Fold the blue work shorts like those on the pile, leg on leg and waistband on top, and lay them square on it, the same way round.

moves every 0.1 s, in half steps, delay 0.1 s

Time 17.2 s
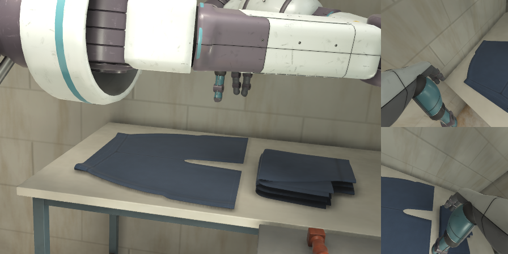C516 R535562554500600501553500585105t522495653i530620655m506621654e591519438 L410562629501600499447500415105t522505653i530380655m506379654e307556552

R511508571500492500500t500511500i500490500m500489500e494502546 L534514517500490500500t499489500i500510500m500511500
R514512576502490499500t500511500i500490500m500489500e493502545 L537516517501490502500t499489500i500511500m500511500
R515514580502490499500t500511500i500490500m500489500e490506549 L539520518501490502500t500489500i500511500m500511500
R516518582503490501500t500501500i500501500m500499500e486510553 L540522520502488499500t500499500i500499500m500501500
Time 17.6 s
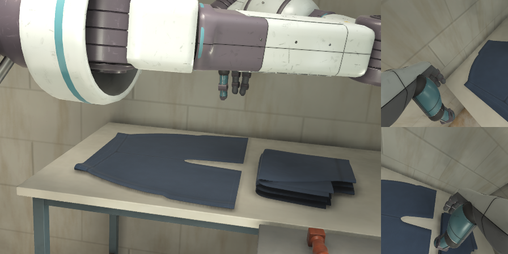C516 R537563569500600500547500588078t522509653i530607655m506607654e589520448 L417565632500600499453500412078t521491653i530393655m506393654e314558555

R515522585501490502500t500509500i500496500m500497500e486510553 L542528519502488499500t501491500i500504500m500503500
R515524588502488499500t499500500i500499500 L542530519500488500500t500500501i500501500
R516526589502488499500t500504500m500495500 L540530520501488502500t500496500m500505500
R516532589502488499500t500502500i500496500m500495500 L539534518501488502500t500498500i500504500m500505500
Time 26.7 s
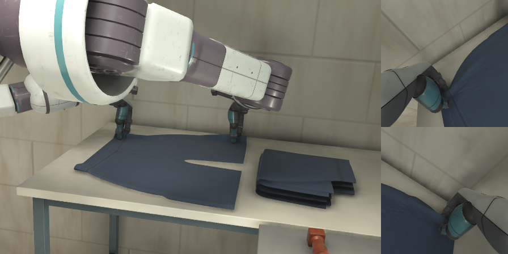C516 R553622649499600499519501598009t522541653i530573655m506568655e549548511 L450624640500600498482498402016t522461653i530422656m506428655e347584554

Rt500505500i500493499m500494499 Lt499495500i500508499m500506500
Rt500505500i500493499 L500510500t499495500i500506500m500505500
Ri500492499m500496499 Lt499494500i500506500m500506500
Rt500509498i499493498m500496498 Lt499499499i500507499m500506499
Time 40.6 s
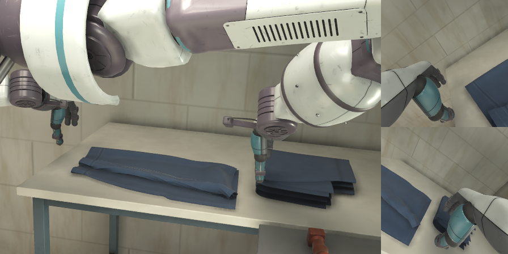C516 R554598512506595530518470594074t521511653i530605655m506605654e580494379 L413607585507593536483537409075t521490653i530394655m506394655e289573526

hold
hold
R499502503 L498502501
R498504501 L498504501
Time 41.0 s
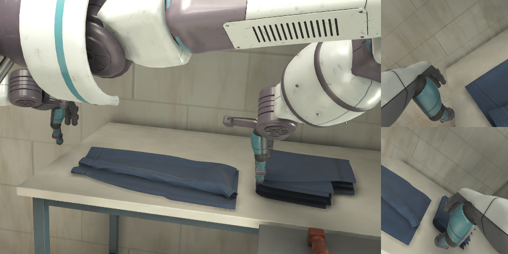C516 R554597512506595530518469593074t521511653i530605655m506605654e580494379 L413606585507593537483538409075t521490653i530394655m506394655e289573526

Re504504502 L499504498e500490496
Re507502503 Le500480493
R502502499e508500505 L500500500e500472488
Re510500508 L500506500e500472486
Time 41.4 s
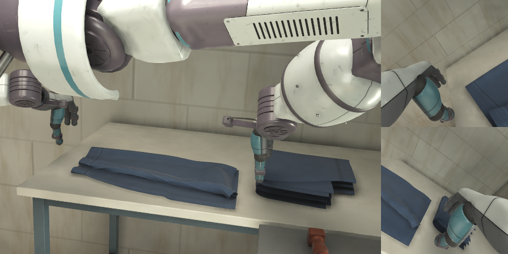C516 R554597512506595531518469593074t521511653i530605655m506605654e580494380 L413606585507593537483538409075t521490653i530394655m506394655e289571525

Re510498508 Le502468485
Re509496506 Le502464485
Re507496507 Le502462485
R499502498e506496506 L499502498e504462483
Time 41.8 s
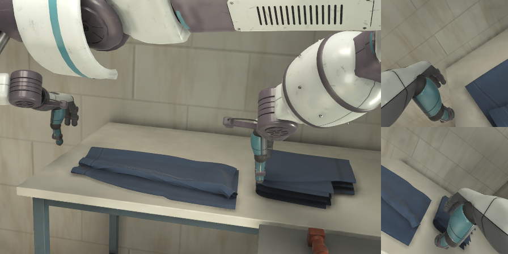C516 R554598512506595531518469593074t521511653i530605655m506605654e582494381 L413607585507593537483538409075t521490653i530394655m506394655e290565522

Re505496504 L500500500e505464485
R500500500e502496503 L500498500e504468488
R500500500e502498503 Le504476491
R500496500 L498498501
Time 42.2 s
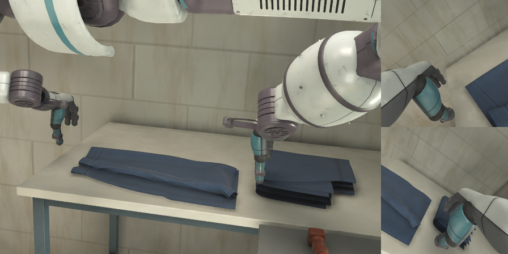C516 R554598512506595530518469593074t521511653i530605655m506605654e583493382 L413606585507593537483538409075t521490653i530394655m506394655e290557519

Re500498500 Le501490497
hold
hold
hold
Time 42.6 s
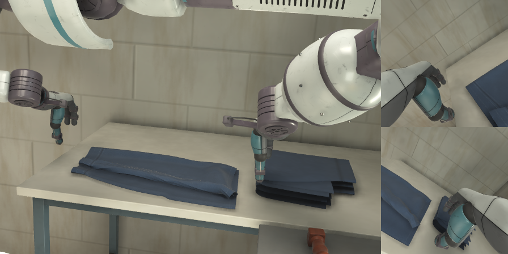C516 R554597512506595530518469593074t521511653i530605655m506605654e583492382 L413606585507593537483538409075t521490653i530394655m506394655e291555519

hold
R499498503 L503496501
R493498507497502499500 L507496496498500501500
R486498511496502500500 L513494494494502501500
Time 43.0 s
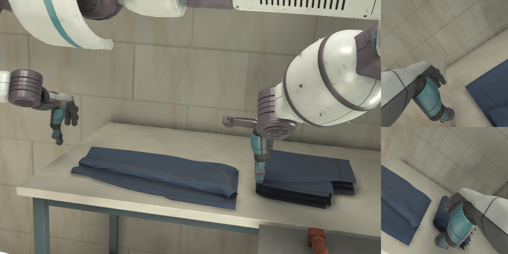C516 R553598512506595530518469593074t521511653i530605655m506605654e583493382 L413607585507593537483537409075t521490653i530394655m506394655e291555519

R478498518492502503500 L518492491491502501500
R475500520490502504500 L521492489489502502500
R471500525489502502500 L525492487488502503500
R469498526489502502500 L528492485486502504500
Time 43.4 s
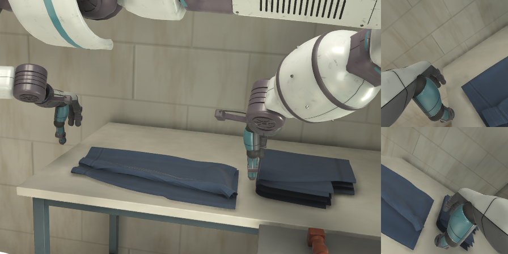C516 R549598516505597524520475595074t521511653i530605655m506605654e584496385 L417605583506595531481532407075t521490653i530394655m506394655e293556521

R466500528488502503500 L530492484486504504500
R464498529488504503500 L532492483483504503500
R463500532485504502500 L534492483482504504500e534502528
R462500530483504503500 L536494482482504504500e538502531
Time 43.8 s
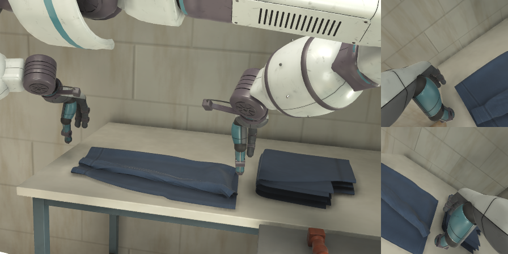C516 R542598521503599516522484596074t521511653i530605655m506605654e585504392 L423604579504598520478521405075t521490653i530394655m506394655e299558525

R463500532483504503500 L536496482482504504500
R462502530484502505500 L536498482479504504500
R462500533484502505500 L537494484479504504500
R463502532483504503500 L537496484479504504500
